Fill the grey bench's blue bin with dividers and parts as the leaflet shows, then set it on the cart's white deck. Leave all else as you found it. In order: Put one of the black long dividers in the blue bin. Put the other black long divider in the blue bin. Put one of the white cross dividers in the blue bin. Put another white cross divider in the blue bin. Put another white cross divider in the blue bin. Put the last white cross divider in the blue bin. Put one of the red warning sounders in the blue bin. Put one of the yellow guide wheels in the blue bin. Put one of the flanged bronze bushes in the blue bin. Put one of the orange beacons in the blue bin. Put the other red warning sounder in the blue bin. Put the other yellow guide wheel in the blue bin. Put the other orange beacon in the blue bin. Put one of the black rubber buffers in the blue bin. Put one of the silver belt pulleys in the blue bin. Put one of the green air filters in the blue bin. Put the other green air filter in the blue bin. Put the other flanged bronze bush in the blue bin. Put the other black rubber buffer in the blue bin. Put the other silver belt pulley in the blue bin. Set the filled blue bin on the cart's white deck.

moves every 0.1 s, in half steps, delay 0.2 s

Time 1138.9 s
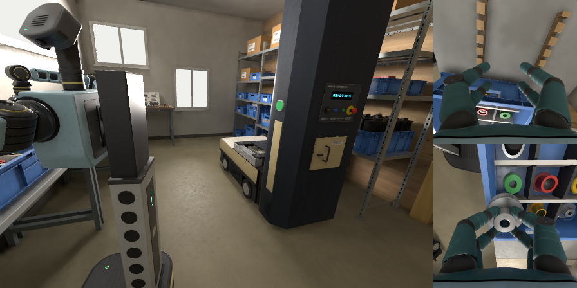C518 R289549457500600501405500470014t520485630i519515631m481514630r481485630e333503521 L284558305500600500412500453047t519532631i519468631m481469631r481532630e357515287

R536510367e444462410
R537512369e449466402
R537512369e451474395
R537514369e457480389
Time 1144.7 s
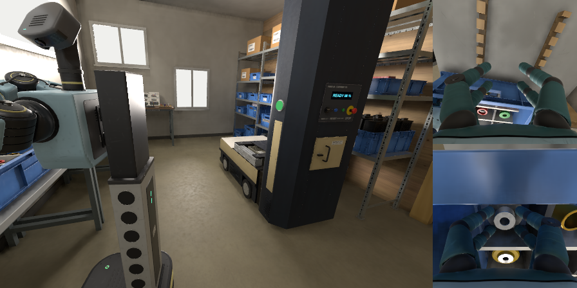C518 R310589367500600500405500470033t519475631i519525631m481525631r481476631e311507440 L284558306500600500413500451042t518529631i519471631m481471631r481530631e357515288

R461418572500472500500e488462575 L509478614500460500500t500493498i500511498m500511498r500489498
R445436597500462500500e484470595 L510480609500456500500t500498500i500503500m500503500r500497500
R435454611502458499500e484482605 L508486591500456500500t500501500i500499500m500500501r500500501
R432466618502456499500e486494608 L507492568502454499500
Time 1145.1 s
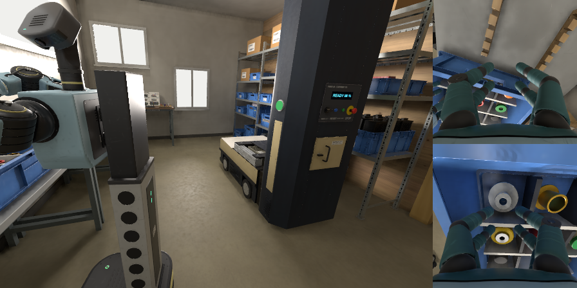C518 R305574376500600499409499459034t518475631i519525631m481525631r481475631e309499453 L285555324500600500426500433028t519523630i519478630m481477630r481523630e351512291

R432476618502454499500e490504608 L506498549503454501500m500497501
R430482619503452501500e497508603 L505502535503454501500
R432486621503452501500e504512599 L503504529500456500500
R430488622503452501500e509516595 L502506525500456500500
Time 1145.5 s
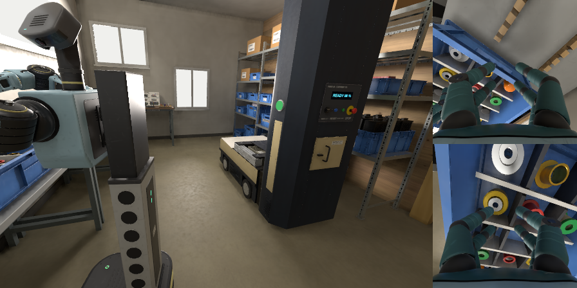C518 R293568396500600499423499436034t518475631i519525631m481525631r481475631e308499473 L286554335500600500447500415033t519525631i519476631m481476631r481525631e348510293

R430490622503454501500e512520590 L503506522500456500500
R430490622502454499500e517520583 L503506519500456500500
R430490622503452501500e520520576 L503506515500456500500
R430488622503452501500e521518568 L502508513500454500500
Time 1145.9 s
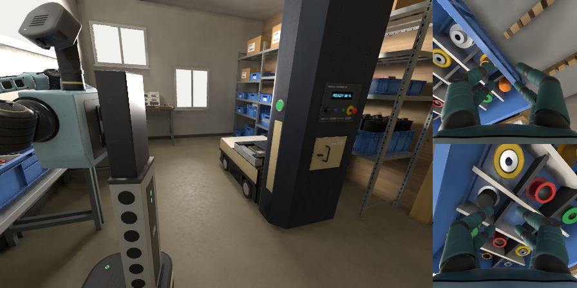C518 R282566414500600499442499419034t518475631i519525631m481525631r481475631e309501486 L286555339500600500469500405033t519525631i519476631m481475631r481525631e347510294

R430488622503452501500e520518559 L502508513500454500500
R430486622503454501500e519518550 L503510512500456500500
R430486622503454501500e518518541 L503510512500456500500
R432486621503454501500e515516533 L502512511501460502500
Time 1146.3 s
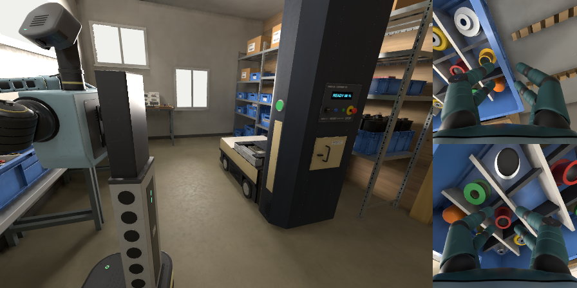C518 R268564437500600499471499404034t518475631i519525631m481525631r481475631e314505501 L286556342500600500500500400033t519525631i519476631m481475631r481525631e346509295

R432486621501452502500e510516525 L501512509501464502500
R432486621501452502500e507512517 L502512506500472500500
R430486619503452501500e501510504 L503512505500480500500
R436488613503456501500e495510496 L502510503
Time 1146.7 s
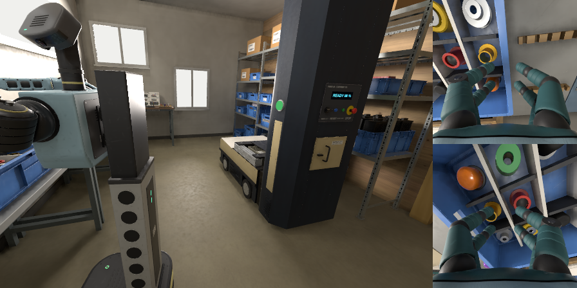C518 R257561456500600499495499400034t518475631i519525631m481525631r481475631e316507506 L286558343500600500522500402033t519525631i519476631m481475631r481525631e345509295

R443490598503462501500e489508488 L503506501
R458496577501470502500
R475504548501482502500
R488510525
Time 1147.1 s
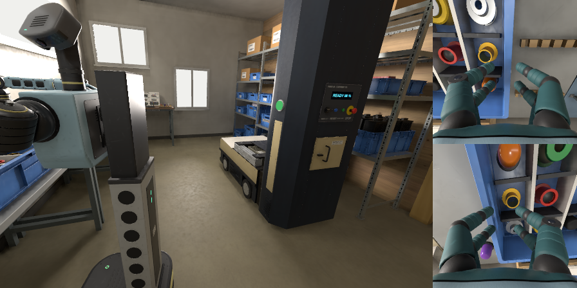C518 R246559475501600499522499402034t518475631i519525631m481525631r481475631e316509506 L286560344500600500530500405033t519525631i519476631m481475631r481525631e345510295

R497508509503496501500
hold
hold
R503498501501500502500
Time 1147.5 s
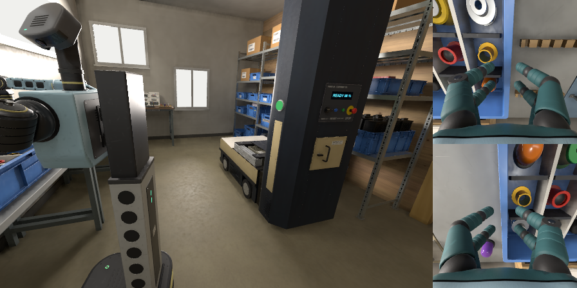C518 R242560482501600500530499405034t518475631i519525631m481525631r481475631e315510505 L286560344500600500530500405033t519525631i519476631m481475631r481525631e345510295

hold
hold
hold
hold
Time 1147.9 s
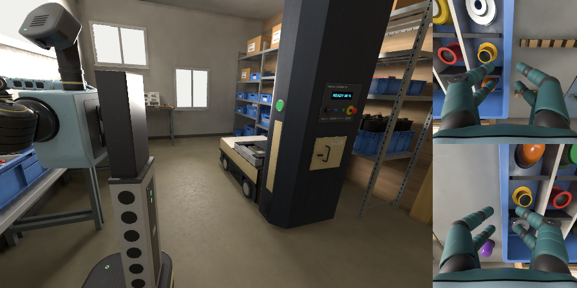C518 R242560482500600500531500405034t518475631i519525631m481525631r481475631e315510506 L286560344500600500530500405033t519525631i519476631m481475631r481525631e345510295

hold
R502500496
hold
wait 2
R503498501
